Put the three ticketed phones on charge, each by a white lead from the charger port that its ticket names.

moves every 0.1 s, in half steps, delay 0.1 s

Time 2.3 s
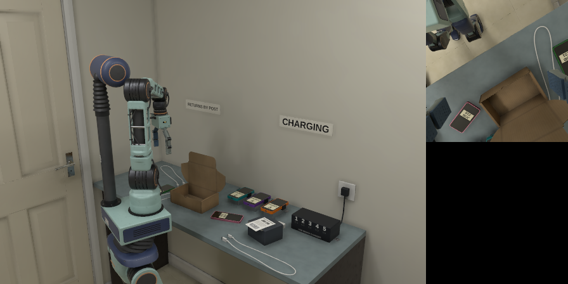C517 R437646710500600500448500586138e428558626

hold
R500494500
R500480500e500482500
R500466500e500464500
R500460500e500456500
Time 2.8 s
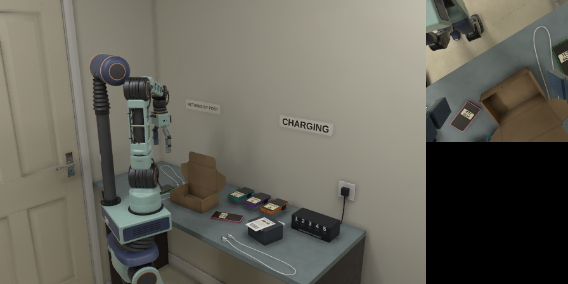C517 R437642710500600501448500586138e428555626

R500466500e501460501
R500476500e501472501
hold
hold
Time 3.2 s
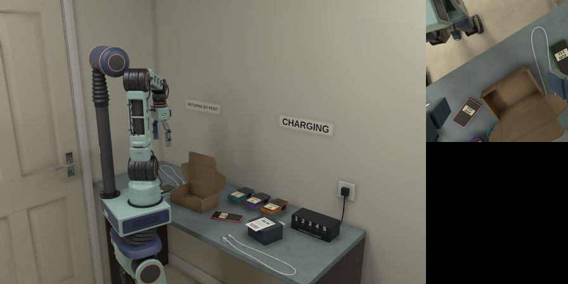C517 R437637710500600500448500586138e428548626

hold
hold
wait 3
Re510500499
hold
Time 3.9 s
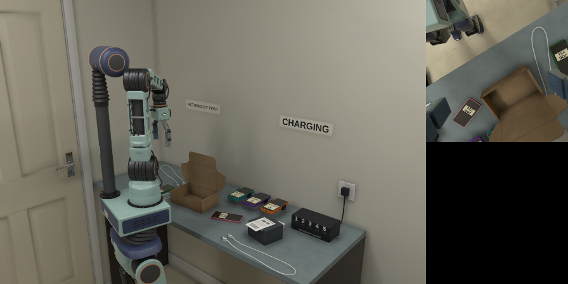C517 R437637710500600500448500586138e429549626

Re513500499
hold
hold
hold
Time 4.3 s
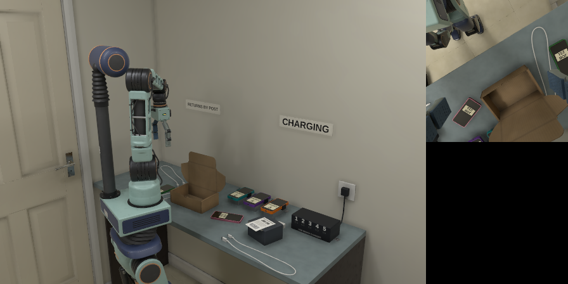C517 R437637710500600500448500586138e430549625

hold
hold
B499497502
B498493504
B496488506
